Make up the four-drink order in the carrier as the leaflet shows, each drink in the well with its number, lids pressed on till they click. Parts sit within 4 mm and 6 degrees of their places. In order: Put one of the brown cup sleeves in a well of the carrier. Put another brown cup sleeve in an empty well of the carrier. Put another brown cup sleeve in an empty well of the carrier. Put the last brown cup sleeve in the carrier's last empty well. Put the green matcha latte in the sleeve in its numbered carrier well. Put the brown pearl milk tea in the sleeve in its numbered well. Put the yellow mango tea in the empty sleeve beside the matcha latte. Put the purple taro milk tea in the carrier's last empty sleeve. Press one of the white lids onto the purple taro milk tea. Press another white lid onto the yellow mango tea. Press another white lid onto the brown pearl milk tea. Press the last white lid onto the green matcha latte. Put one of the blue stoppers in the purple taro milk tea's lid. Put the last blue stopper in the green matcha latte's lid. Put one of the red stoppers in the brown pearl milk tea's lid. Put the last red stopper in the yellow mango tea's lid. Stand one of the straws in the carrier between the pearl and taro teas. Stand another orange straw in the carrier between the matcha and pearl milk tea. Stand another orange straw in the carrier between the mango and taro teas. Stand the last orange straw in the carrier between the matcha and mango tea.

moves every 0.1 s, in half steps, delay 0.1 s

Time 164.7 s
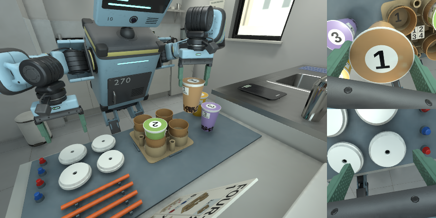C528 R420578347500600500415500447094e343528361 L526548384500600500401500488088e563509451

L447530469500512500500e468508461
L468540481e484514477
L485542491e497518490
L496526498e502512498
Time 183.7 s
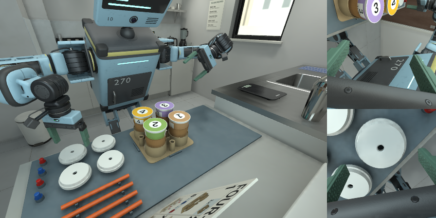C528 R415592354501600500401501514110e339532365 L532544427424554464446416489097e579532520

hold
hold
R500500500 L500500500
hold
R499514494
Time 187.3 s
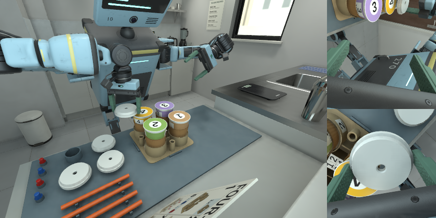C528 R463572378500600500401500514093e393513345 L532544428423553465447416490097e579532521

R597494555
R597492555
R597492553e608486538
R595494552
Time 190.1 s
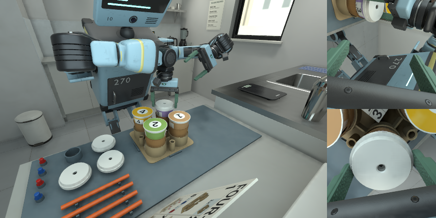C528 R502577401501600500401501514093e438514356 L532544428423553465447416490097e579532521

R500500500
R500500500500500500510
R500500500500500500508
hold
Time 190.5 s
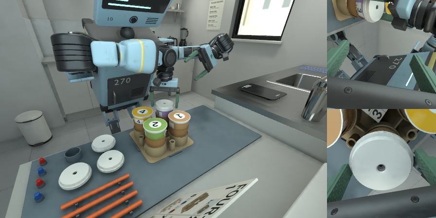C528 R502577401501600500401501514103e438514356 L532544428423553465447416490097e579532521

hold
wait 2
R494474497e490482499
R483450490500500500509e475470494
R454450476e448470481
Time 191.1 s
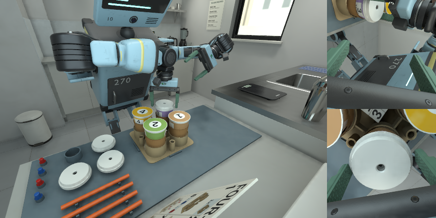C528 R501575400501600500401501514101e438513356 L532544428423553465447416490097e579532521

R426468463e418482465
R409486454e404496461
R405500452e400504465
R405504452e393506470
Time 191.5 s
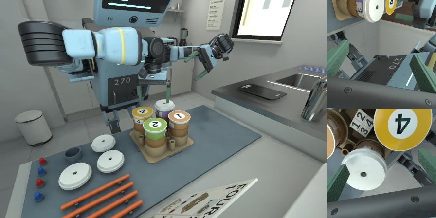C528 R487568393501600500401501514110e422509351 L532544428423553465447416490097e579532521

R407506452
R405506452
R405504452
R405506452e384520501
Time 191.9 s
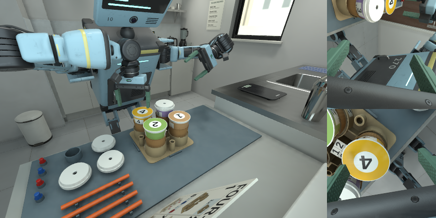C528 R467569383501600500401501514110e399512345 L532544428423553465447416490097e579532521

R407510452e384520511
R414526456e393530516
R422546461e405542519
R443572471e431546514
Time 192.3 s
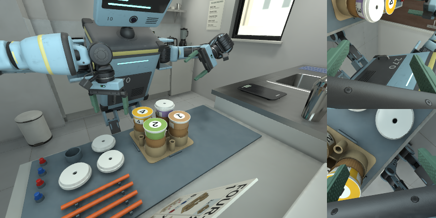C528 R447571373501600500401501514110e374517347 L532543428423553465447416490097e579532521

R466586483e461542508
R485580493
R496562498
R500534500
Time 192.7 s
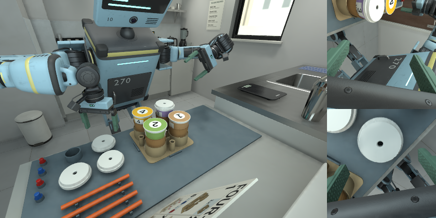C528 R439586369501600500401501514110e364526349 L532544428423553465447416490097e579532521

R500512500
hold
hold
R499514494
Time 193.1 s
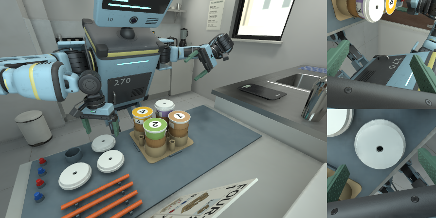C528 R439592368501600500401501514110e364528349 L532543428423553465447416490097e579532521

R499530488
R499538486
R499538490
R500538496
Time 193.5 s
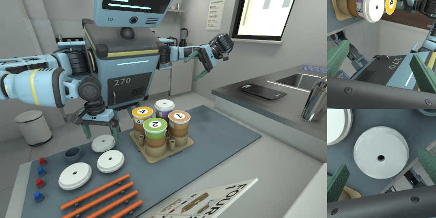C528 R438598366500600500401500514110e364531349 L532544428423553465447416490097e579532521

R500532498
R500518500
R500506500
hold
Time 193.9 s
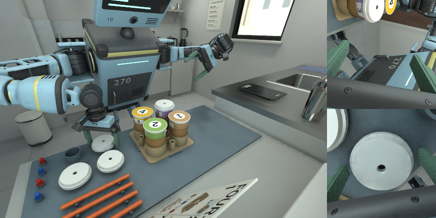C528 R438604366500600500401500514110e364534348 L532544428423553465447416490097e579532521

R500500500500500500472
hold
hold
hold
hold
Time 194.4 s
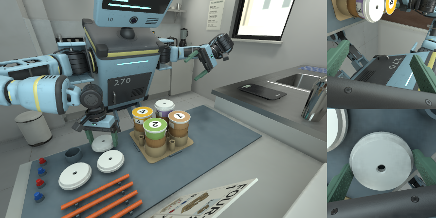C528 R438604366500600500401500514093e364534348 L532544428423553465447416490097e579532521

hold
R500472500
R500444500e492468503
R504420502
R508406503
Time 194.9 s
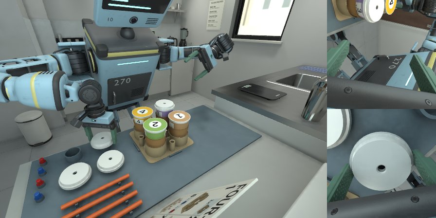C528 R438598366501600500401501514093e364531349 L532544427423553465447416490097e579532521

R525406512
R544416520
R565436530
R582456539e599456481
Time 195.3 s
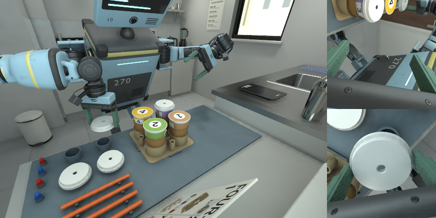C528 R443579368501600500401501514093e369522348 L532543428423553465447416490097e579532521

R590472542
R592480544
R591486546
R588488542e603480509
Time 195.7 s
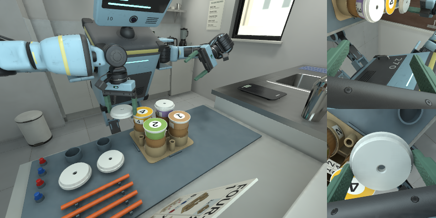C528 R462571377500600500401500514093e392515345 L532544428423553465447416490097e579532521

R571498534
R548506524
R523506512
hold
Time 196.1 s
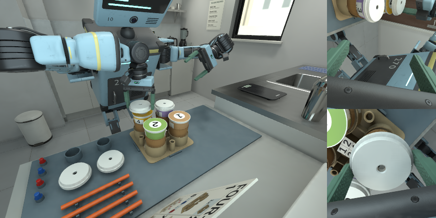C528 R477571385500600500401500514093e410512346 L532544428423553465447416490097e579532521

hold
hold
R500510500
R498520502
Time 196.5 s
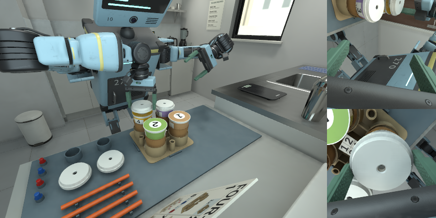C528 R478571385501600500401501514093e411512346 L532543428423553465447416490097e579532521

R498524502
R500522500
R500518500
R500514500
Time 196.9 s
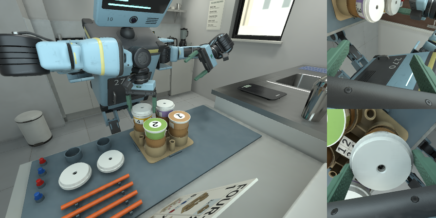C528 R478575385501600500401501514093e411515346 L532544428423553465447416490097e579532521

R500510500
R500504500
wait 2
R500510500
R500516500
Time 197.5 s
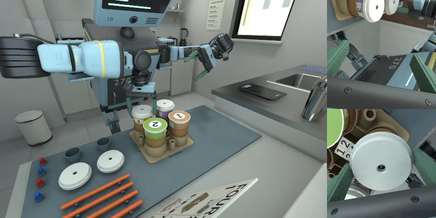C528 R478577385501600500401501514093e412516346 L532544428423553465447416490097e579532521

R500520500
R500524500
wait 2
R500512500
R500502500
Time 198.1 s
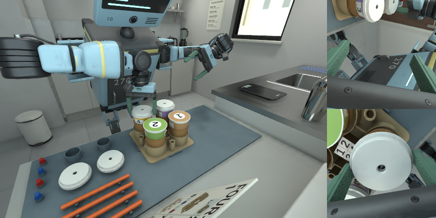C528 R478577385501600500401501514093e412516346 L532544428423553465447416490097e579532521

R500500500
R500500500500500498510
R500500500500500500508
hold
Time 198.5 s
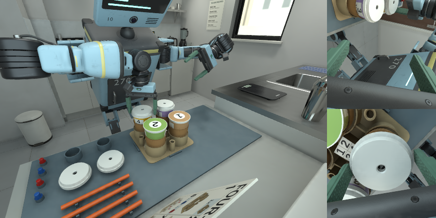C528 R478577385501600500401501514103e411516346 L532544428423553465447416490097e579532521

hold
hold
hold
R498472496e492480503
R493448487500500500509e480468504
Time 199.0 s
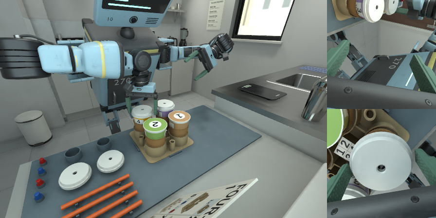C528 R478577385500600500401500514101e412516346 L532543428423553465447416490097e579532521

R476456458e451482496
R455484430e423506489
R446502413e413516490
R443512409e415524494
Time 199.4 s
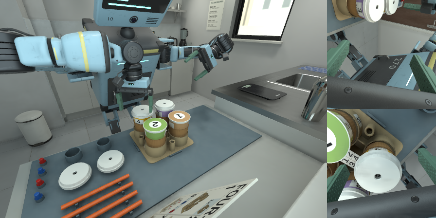C528 R471569374501600500401501514110e402513345 L532544428423553465447416490097e579532521

R445516409e417526498
R446520411e426522503
R448526414
R453536422
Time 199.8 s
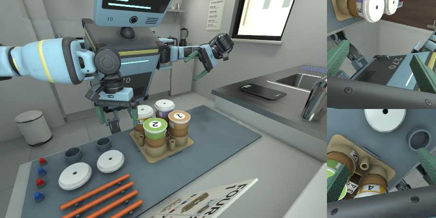C528 R459573355501600500401501514110e384518345 L532544428423553465447416490097e579532521

R467558445
R481574472
R493574491
R500560498e504518498
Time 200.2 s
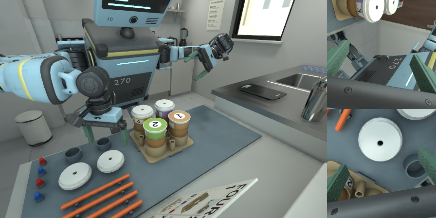C528 R453586345500600500401500514110e376525345 L532544428423553465447416490097e579532521

R502534500
R500512500
hold
hold
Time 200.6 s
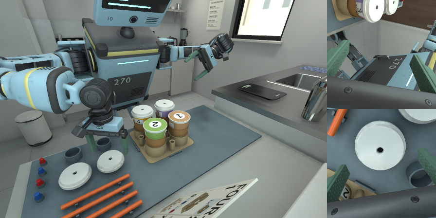C528 R453592345500600500401500514110e376527345 L532544428423553465447416490097e579532521

R499522494500500498500
R499546488
R497556490
R500548496
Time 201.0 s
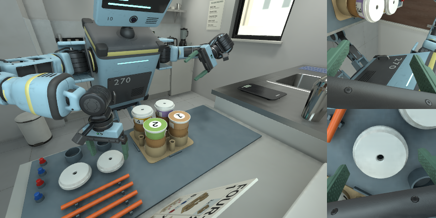C528 R453599343501600500401501514110e376530345 L532544428423553465447416490097e579532521

R500528498
R500510500
hold
R500500500500500500472
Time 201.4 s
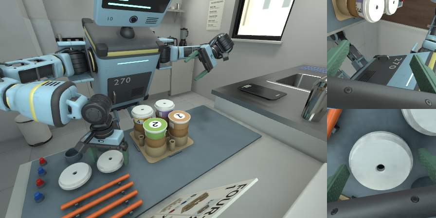C528 R453604343501600500401501514110e377533345 L532544428423553465447416490097e579532521

hold
hold
hold
hold
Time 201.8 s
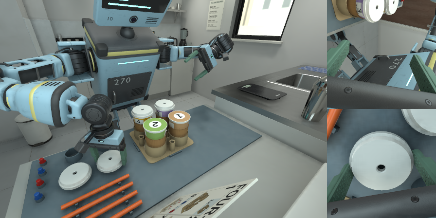C528 R453604343501600500401501514093e377533345 L532544428423553465447416490097e579532521

hold
R500470500
R500436500
R502408500e492460503
R504396504e500452504 Le500498502
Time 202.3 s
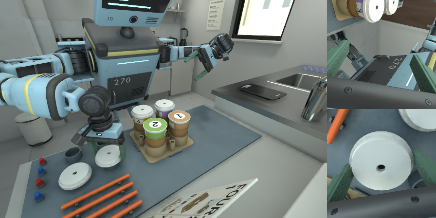C528 R453597343501600500401502514093e376530345 L532544427423553465447416490097e579532521

R521394510e518454498
R542402518e542452498
R565434534500500502500
R586458544
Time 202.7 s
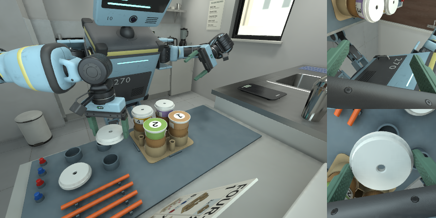C528 R457576345502600500401502514093e379520345 L532543427423553465447416490097e579531522

R597478551
R599492553
R599498551e605484510
R599500551
